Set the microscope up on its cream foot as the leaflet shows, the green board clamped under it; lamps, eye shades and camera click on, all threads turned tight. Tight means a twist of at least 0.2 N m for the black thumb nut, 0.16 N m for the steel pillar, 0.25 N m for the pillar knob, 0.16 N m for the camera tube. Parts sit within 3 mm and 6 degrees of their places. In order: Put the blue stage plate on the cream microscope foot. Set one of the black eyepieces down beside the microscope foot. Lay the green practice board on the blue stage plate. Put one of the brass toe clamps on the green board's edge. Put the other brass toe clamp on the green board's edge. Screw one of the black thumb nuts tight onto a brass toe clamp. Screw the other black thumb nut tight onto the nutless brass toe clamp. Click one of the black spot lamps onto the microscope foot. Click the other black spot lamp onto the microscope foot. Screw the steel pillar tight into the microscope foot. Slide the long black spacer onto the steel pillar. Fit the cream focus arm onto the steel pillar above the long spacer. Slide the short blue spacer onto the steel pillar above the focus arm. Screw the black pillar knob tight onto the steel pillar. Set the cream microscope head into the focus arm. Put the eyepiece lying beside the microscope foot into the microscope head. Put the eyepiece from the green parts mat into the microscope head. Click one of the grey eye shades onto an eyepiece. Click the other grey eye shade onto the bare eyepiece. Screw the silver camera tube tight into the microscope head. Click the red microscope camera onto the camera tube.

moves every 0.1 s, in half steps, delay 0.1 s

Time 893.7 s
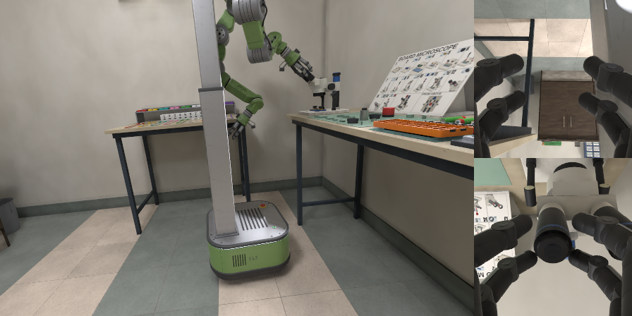C515 R599469579572569506492499600038t518473646i518527646m482524646r482474646e526449507 L485551592433574498503500400050t518533647i518467647m482467647r482533647e472451594

Rr500501501
Rt500502500
hold
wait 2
R496496499
R477478498
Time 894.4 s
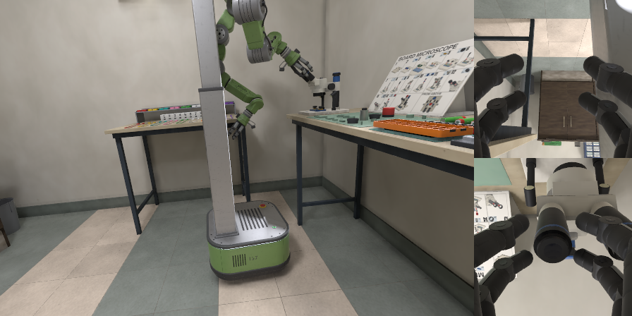C515 R599469579572569506492499600039t518473646i518527647m482527647r482473647e526449507 L485551592433574498503500400050t518533647i518467647m482467647r482533647e472451594

R464458491
R479446466499500506500e494478483 Le500502500
R507446435497500515500
R532464406498502521500
R548486386497502525500
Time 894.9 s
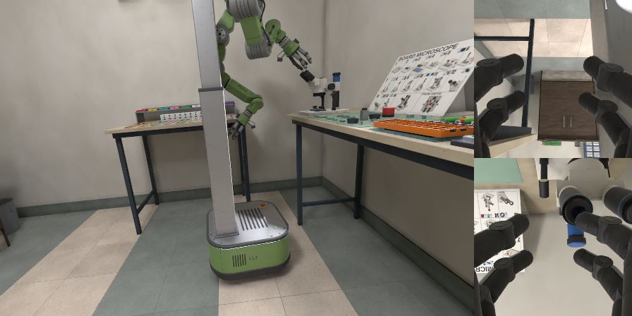C515 R597458567565575506492499600039t518473646i518527647m482527647r482473647e525444501 L485551592433574498503500400050t518533647i518467647m482467647r482533647e472451594

R555496377497500527500
R556498374497500527500
R555498377495502527500
R555498377495502527500
R555498379497502527500e531468504 Le500502500
